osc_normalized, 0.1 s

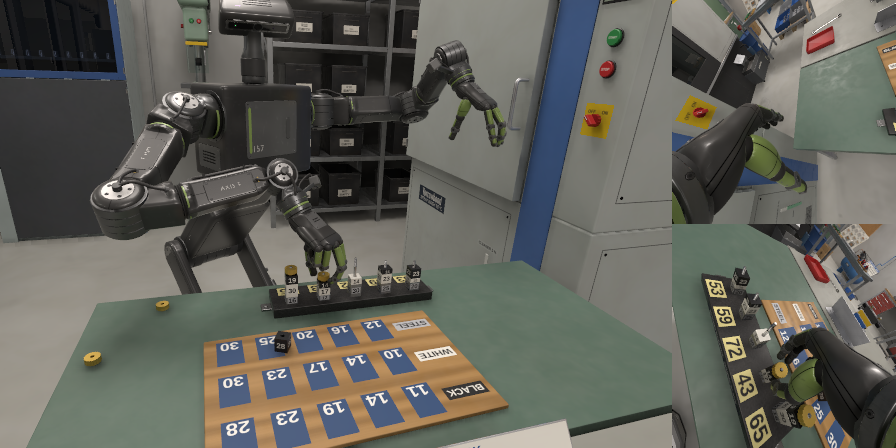R 432 -123 80, 0 0 -100, 98 21 0, 34, tips 15 22 124, 24 71 125, 6 72 125, -10 40 60, -22 39 55. L 501 330 336, 0 0 -100, -100 0 0, 96, tips 15 12 123, 21 -106 124, 4 -106 125, -13 -107 122, -28 -104 102. Base. Camera 994 -674 480, -65 68 -34, 71 70 3

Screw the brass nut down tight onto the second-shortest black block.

[-0.003, -0.002, -0.001, -0.003, 0.001, 0.274, 0.28, 0.000, 0.000, 0.000, 0.000, 0.000, 0.000, 0.000, 0.000, 0.000, 0.000, 0.000, 0.000, 0.000, 0.002, 0.007, -0.001, -0.003, 0.002, 0.000, 0.000, 0.000, -1.00, 0.000, 0.000, 0.000, 0.000, 0.000, 0.000, 0.000, 0.000, 0.000, 0.000, 0.000, 0.000, 0.000, 0.000, 0.000, 0.000, 0.000, 0.000]
